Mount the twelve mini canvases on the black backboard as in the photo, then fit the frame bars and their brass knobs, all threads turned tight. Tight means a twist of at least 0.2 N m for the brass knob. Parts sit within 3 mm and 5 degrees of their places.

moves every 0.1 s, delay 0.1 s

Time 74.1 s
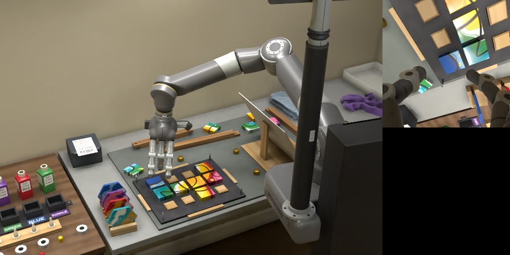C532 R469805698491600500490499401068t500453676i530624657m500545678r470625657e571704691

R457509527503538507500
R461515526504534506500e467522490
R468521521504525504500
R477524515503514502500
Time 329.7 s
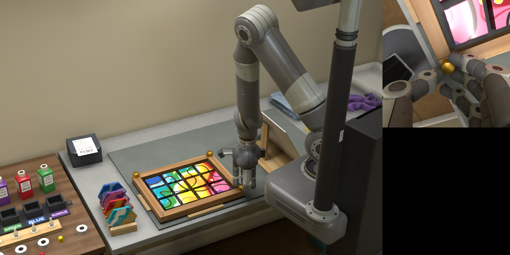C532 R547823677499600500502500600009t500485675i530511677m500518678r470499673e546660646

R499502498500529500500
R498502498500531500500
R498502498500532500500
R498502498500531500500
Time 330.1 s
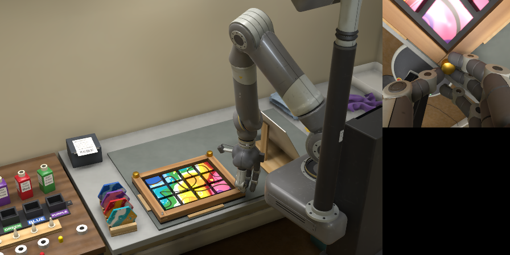C532 R546823676500600500544500590009t500485675i530511677m500518678r470499673e542661642

R498502499500531500500t500519491m500485494
R498502499500532500500
R498502499500532500500
R498502499500531499500m500482494e485509486
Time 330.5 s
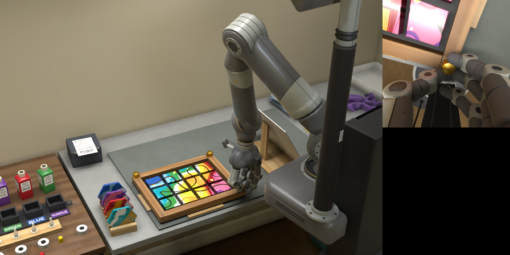C532 R545823675499600501580500560010t500486674i530510677m500519678r470499673e537663637

R498502499500531499500
R498502499500532500500
R499502499500532500500t500518492i500491496m500480492
R499502499500532500500
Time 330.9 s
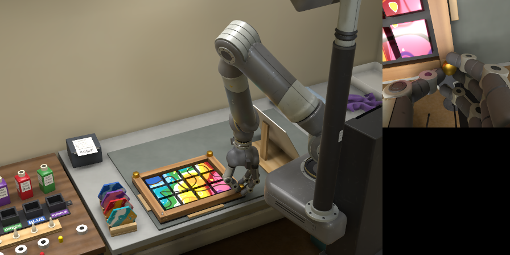C532 R543823674500600500599500517011t500487674i530507676m500521679r470499673e532665631

R499502499500532500500t500517492i500495497m500478490
R500502499499532500500e488510488
R500502499499530500500t500516493i500499499m500476490
R500501498500526500500
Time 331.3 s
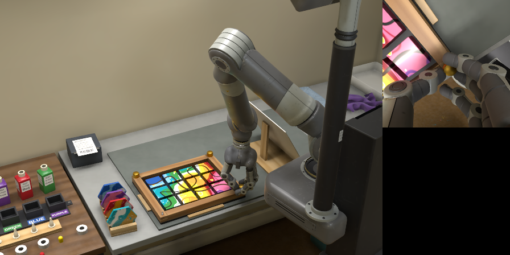C532 R542823675500600500597500476012t500487674i530503674m500522679r470499673e527669626

R501501498500520500500i500504502m500475490
R502502498500511500500
Ri500507504
hold
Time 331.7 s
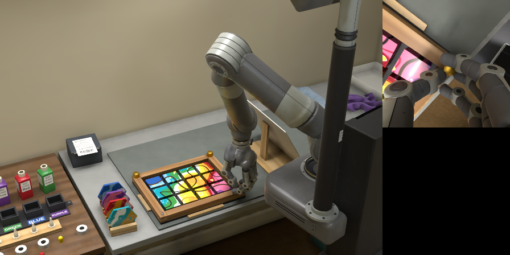C532 R541823676499600501586501450011t500488673i530499672m500522679r470499673e525671623

R502502497499501499500i500508504m500474489
R500501499500500500500
R500501499500500500500
hold
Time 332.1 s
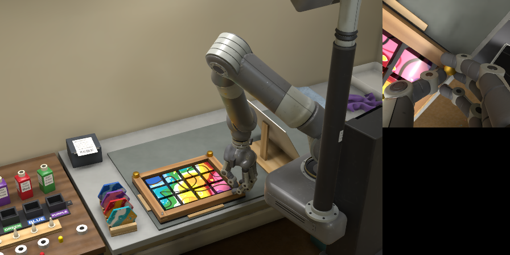C532 R541823676499600501587502450010t500489673i530500673m500522679r470499673e525671623

Ri500509505m500473488
hold
hold
R500502498499501499500t500508497i500505503m500483494
R500501498t500501499i500501500m500497499
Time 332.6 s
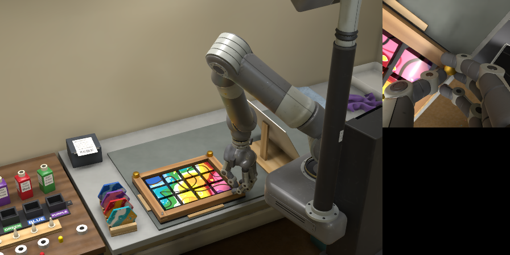C532 R541823676499600501586501450011t500489673i530500673m500523679r470499673e525671623

R500501498499499500500t500499500m500501500r500501500
R500500498t500497500i500503500m500502500r500503500
R500500498499498500500t500496500i500505500m500503499r500505500
R501499498499496500500t500493501i500512502m500505499r500511502
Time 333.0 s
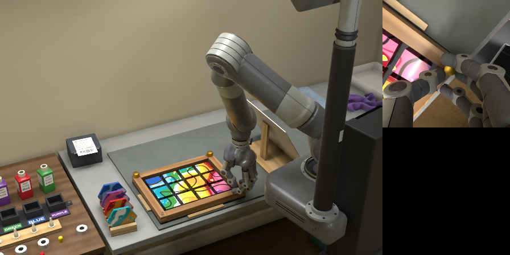C532 R541822676500600501587501451016t500487674i530500672m500526680r470501673e525671622

R503499499499492500500t500485502i500519504m500508499r500519504
R505500499499487500500t500488502i500522506m500506499r500519504
R505501500499478500500i500527506m500501500r500515503
R505500502500469500500m500496500
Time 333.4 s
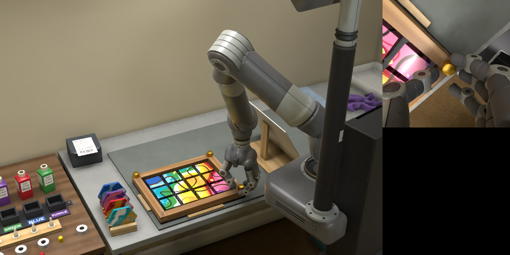C532 R542822675500600500594500466034t500475675i530518676m500532678r470519677e526670625

R504500502500459500500i500506501m500494500r500505501
R504500500499452500500i500497500
R504500498499449500500
R504500498499449500500
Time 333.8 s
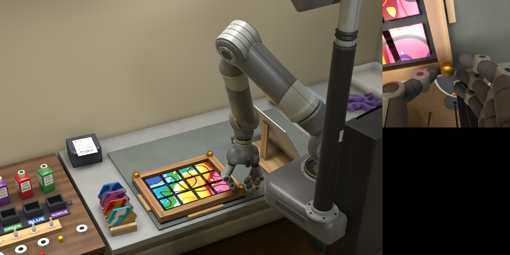C532 R544822676500600499595500531031t500473676i530528678m500527678r470525678e532666632

R505500498499456500500t500499500m500499500
R505500498500466500500
R503500499500481500500
hold
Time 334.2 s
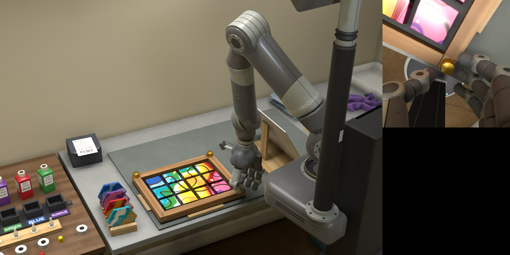C532 R546822675501600499560500580031t500472676i530528679m500526678r470525678e539662639

Ri500496499
hold
Rt500504500i500497499m500495500r500496500
R499499500500501501500i500498499
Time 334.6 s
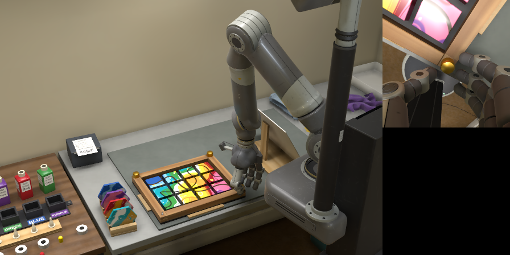C532 R546822675501600499559500581031t500472676i530529679m500526678r470525678e540661639

R498499500501501501500t500504500m500494500r500495500
R499499501501500501500t500504500m500494500r500495500
R500500500t500504500i500499500m500494500r500495500
Rt500504500m500500499r500495500
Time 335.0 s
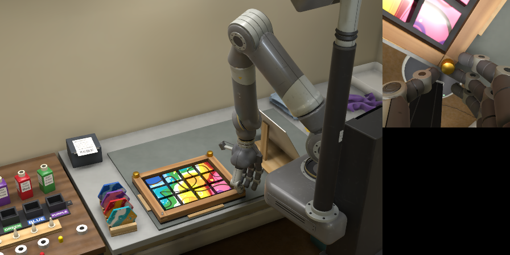C532 R546822675500600500559500581020t500477676i530528678m500520679r470520678e541661640

R499500500500501500500t500504500r500495500
R499500499t500504500m500501499r500495500
R500501499500501500500t500504500r500495500
Rt500504500r500495500
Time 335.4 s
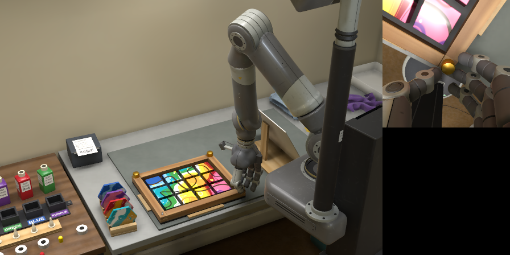C532 R546822675500600500560500580018t500481675i530527678m500522678r470515678e541661640

R500500500500501500500t500504500r500495500
R500500500500503500500t500499500r500495500
R500500500500504500500t500504498i500497499m500497499r500499499e496502497
R500501501500503500500t500512495i500492498m500492498r500495497e496502497
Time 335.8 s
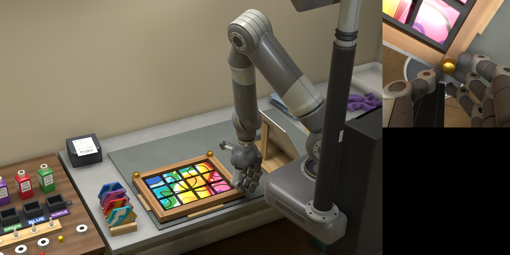C532 R546822675500600500562500578016t500482676i530527678m500522678r470509678e541661640

R500501501500503500500t500521490i500488496m500488496r500492495
R500501500500504500500t500522489i500489496m500487495r500491495
R500501501500505500500t500521490i500492498m500486495r500493497
R499501503500505500500t500516492m500486495
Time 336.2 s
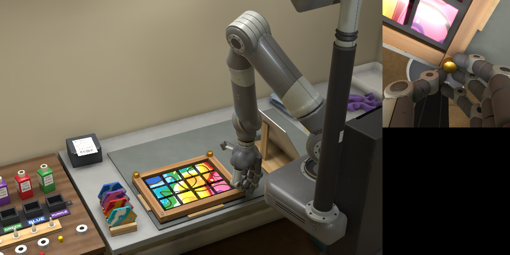C532 R546823674500600499567501574005t500490672i530519675m500519677r470501673e540662639

R498502503500505500500t500513494i500492498
R498502503501506500500
R498502503501507500500t500514493i500493498m500489496r500499500
hold
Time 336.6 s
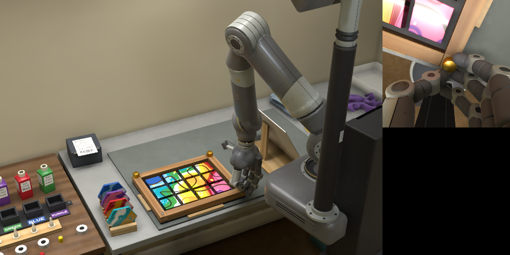C532 R546823674500600500573500569001t500493671i530519676m500517677r470498672e539662638

hold
R499502504500501500500
hold
R499502504500502500500
R498502503500509500500
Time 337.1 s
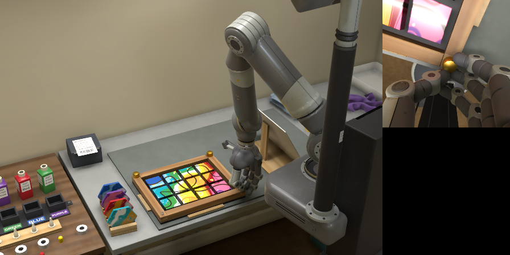C532 R546823674500600500574500567001t500493671i530519676m500517677r470498672e539662637

R497502503500517500500
R496502503500524500500
R496502503500529500500
R495502503500530500500
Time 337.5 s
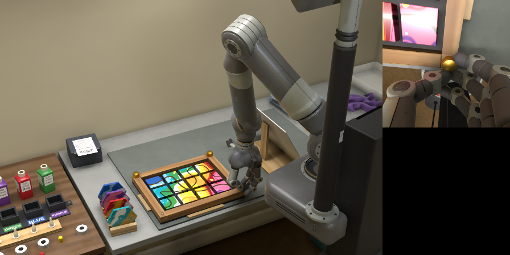C532 R545823673499600500590501543000t500496670i530520676m500515676r470498672e536663635

R495502504500530500500
R495502504500531500500t500510496i500491497m500491497r500499500
R495502504500531500500m500490497
R495502505500530500500
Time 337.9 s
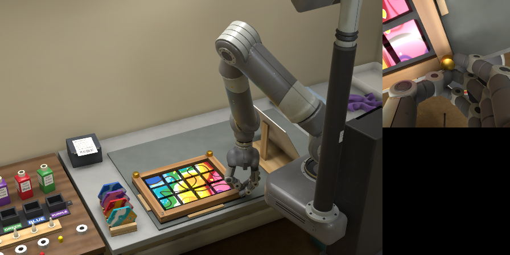C532 R543823673499600499600501498000t500499669i530519676m500516676r470497673e532666630

R496502505501530499500i500491497m500488496r500498500
R496502506501530499500t500508496m500487496
R496502506500529500500
R497502506500525500500t500508496i500493498r500499500
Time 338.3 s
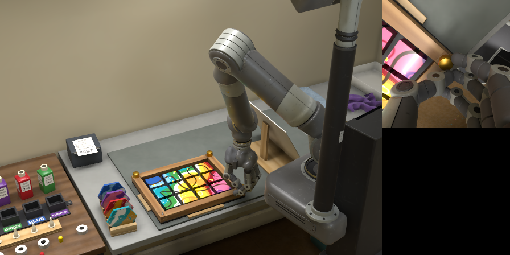C532 R542823673500600500589500454000t500501669i530516675m500517677r470496673e527669625

R497502506500519500500m500486496r500499500
R498502505500510500500
R499502505i500494499m500485496r500498500
R500502505501501501500t500507497m500484495
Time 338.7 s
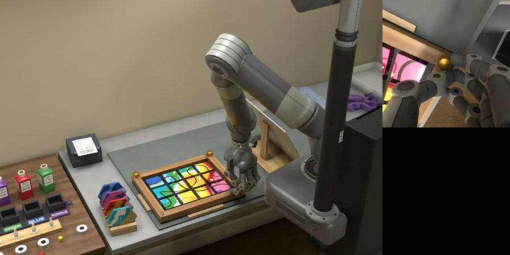C532 R541823674500600499576499434000t500503668i530515675m500518678r470495673e525671622

Ri500493498
Rt500507497
R500502504500499500500
R500501504t500498500i500497499m500489496r500507502
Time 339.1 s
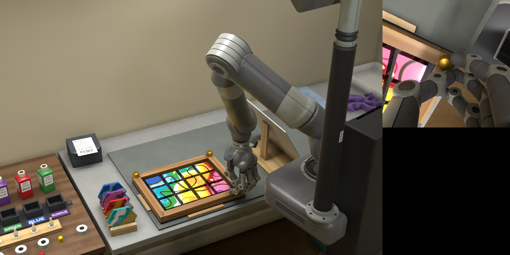C532 R541823674500600500575500434000t500503669i530515676m500518678r470493673e525671622

R500500504t500482505i500505501m500499499r500522505
R500499504t500477506i500510502m500506500r500529505
R499498505t500468507i500512502m500508500
R500498505t500470507i500508501m500507500r500516501
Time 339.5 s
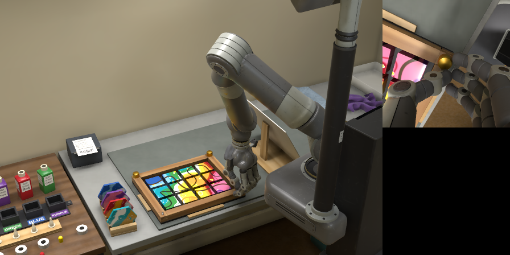C532 R541822674500600500575500434000t500497669i530518677m500519678r470510677e525671622

R501499502t500473504
Rt500492501
R500498499t500501500
R500494500
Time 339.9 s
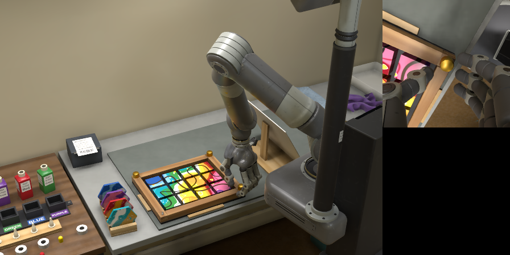C532 R541821675500600500575500434036t500467676i530526678m500526678r470526678e526670622

R500489501
R498481505500499500500
R495476512500495500500
R492481522500483500500t500501500
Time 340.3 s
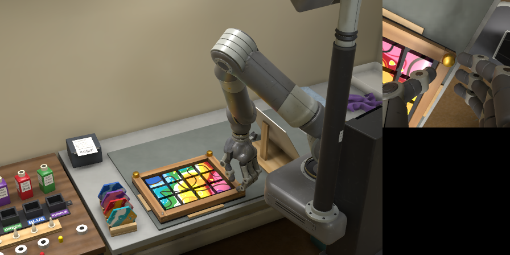C532 R540815677499600500577500436031t500471676i530526678m500526678r470526678e529667620

R489489531500472500500
R488495532500464500500
R490497528500460500500
R491498526500458500500
